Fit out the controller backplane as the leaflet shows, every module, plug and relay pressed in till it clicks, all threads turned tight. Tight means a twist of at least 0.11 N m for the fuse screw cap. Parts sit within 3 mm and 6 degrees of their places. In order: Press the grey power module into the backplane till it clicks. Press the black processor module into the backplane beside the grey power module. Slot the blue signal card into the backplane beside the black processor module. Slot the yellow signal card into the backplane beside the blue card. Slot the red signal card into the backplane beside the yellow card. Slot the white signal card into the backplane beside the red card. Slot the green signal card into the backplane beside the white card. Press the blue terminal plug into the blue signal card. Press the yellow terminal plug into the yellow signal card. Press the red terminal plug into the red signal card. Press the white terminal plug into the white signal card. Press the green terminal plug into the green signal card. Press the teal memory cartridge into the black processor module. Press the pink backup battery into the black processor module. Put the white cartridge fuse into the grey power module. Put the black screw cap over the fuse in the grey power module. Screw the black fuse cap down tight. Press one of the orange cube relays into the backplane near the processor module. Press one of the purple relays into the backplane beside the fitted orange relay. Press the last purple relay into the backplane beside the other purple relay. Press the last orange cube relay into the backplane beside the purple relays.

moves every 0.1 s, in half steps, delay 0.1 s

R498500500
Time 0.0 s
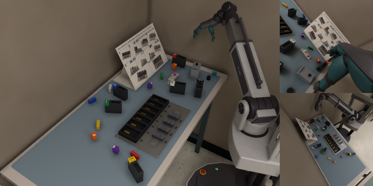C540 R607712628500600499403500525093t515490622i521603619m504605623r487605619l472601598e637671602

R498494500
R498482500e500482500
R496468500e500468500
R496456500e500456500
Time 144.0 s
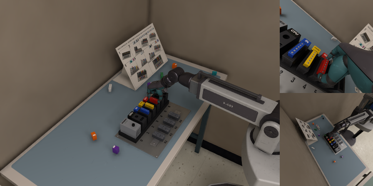C540 R528758537500600497416502554023t515515622i515574623m507532570r492528564l483531557e572705510

R498518502t501524494i503474494
R498518500
R498518500
R498518502
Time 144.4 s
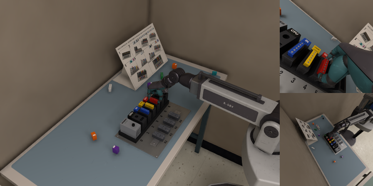C540 R528759537498600496416500554023t515515622i515574623m507532570r492529564l483531557e573707511

R498512502
R498508502
R498504502t501518497i503480497r500500499
R498502502t500506499i501493499
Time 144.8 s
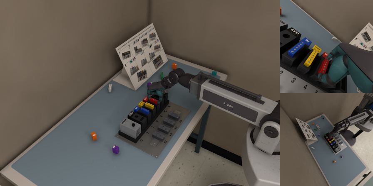C540 R528759537498600496416501554023t515515622i515574623m507532570r492529564l483531557e572707511

Rt500500499i500501500r499500500
Rt500500499r499500500
Rt500499500i500501500r500500499
Rr500500499
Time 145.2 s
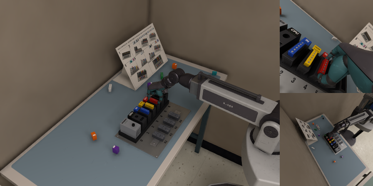C540 R528759537498600496416501554026t515513622i515576623m507532570r492529565l483531557e573707511

Rt500497500i500503500
Rt500494500i500509500m500501505r500500503l500499504
Rt500490500i500511500m500502510r500501507l500500504
Rt500494500m500502511r500501505l500500509
R500500500t500499500m500503510l500500505
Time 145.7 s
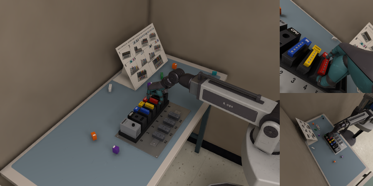C540 R528759537498600496416501554039t515505622i515586623m507533577r492529569l483531560e573707511

R500496500t500503500m500502507r500501503l500500504
R498490500r500501503l500501502
R498482500l500501502
R498468500m500501501r499501503l500501502
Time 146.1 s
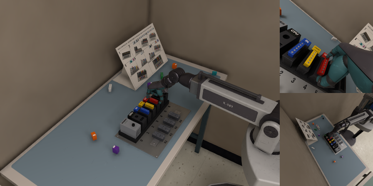C540 R528758537498600496416501554040t515507622i515587622m507536586r492530574l482531565e573706511

R498460502r499501503l500501502
R500466502l500501502
R500476500r500500502l500501502
R498490500l500501502
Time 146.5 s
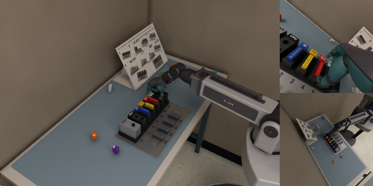C540 R528750537498600496416501554040t515507622i515587622m507536586r491531577l482532567e573700511

Rl500500503
R498500502
Rl500500501
Rl500500501 B502499500
B510492500
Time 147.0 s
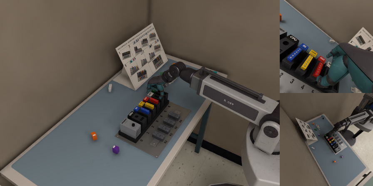C540 R528749537498600496416501554040t515507622i515587622m507536586r491531578l482532570e573699511

B522482500
B532475500
B537471501
B535472501
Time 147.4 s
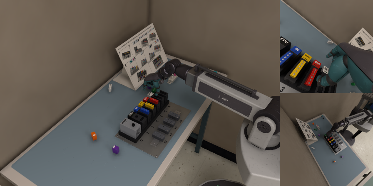C540 R521749546498600496416501554040t515507622i515587622m507536586r491531578l482532570e565699520

B528478500
B517487500
hold
hold
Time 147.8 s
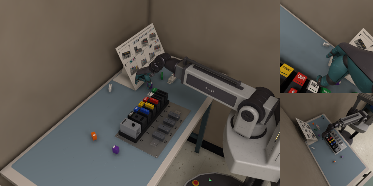C540 R511750559498600495416501554040t515507622i515587622m507536586r491531578l482532570e557699531

hold
hold
hold
R487504507500506500500
